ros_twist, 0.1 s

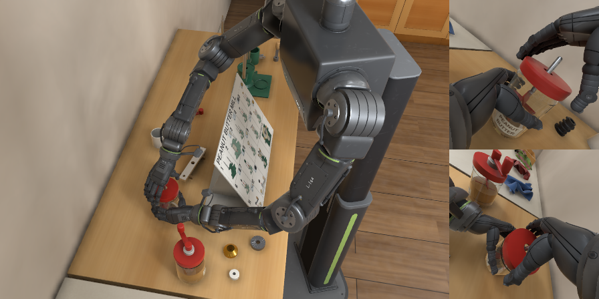R 478 -17 922, 0 -2 -100, 66 75 -1, 81, tips 13 -16 100, 18 95 101, 3 96 102, -11 97 98, -23 93 81. L 486 -23 863, 39 -88 -26, -91 -41 0, 78, tips 13 8 103, 18 -83 105, 3 -83 105, -11 -83 103, -23 -80 90. Base. Camera 435 767 1972, -12 -65 -75, -99 17 0

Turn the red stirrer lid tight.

right_twist: {linear: {x: 0.008, y: -0.010, z: 0.001}, angular: {x: -0.02, y: -0.03, z: 1.63}}
right_gripper: {position: 0.081}
right_thumb: {thumb_x: 0.000, thumb_y: 0.000, thumb_z: 0.000}
right_index: {index_x: 0.000, index_y: 0.000, index_z: 0.000}
right_middle: {middle_x: 0.000, middle_y: 0.000, middle_z: 0.000}
right_ring: {ring_x: 0.000, ring_y: 0.000, ring_z: 0.000}
right_little: {little_x: 0.000, little_y: 0.000, little_z: 0.000}
left_twist: {linear: {x: 0.000, y: 0.000, z: 0.000}, angular: {x: 0.00, y: 0.00, z: 0.00}}
left_gripper: {position: 0.063}
left_thumb: {thumb_x: 0.000, thumb_y: 0.000, thumb_z: 0.000}
left_index: {index_x: 0.000, index_y: 0.000, index_z: 0.000}
left_middle: {middle_x: 0.000, middle_y: 0.000, middle_z: 0.000}
left_ring: {ring_x: 0.000, ring_y: 0.000, ring_z: 0.000}
left_little: {little_x: 0.000, little_y: 0.000, little_z: 0.000}
cmd_vel: {linear: {x: 0.000, y: 0.000}, angular: {z: 0.00}}
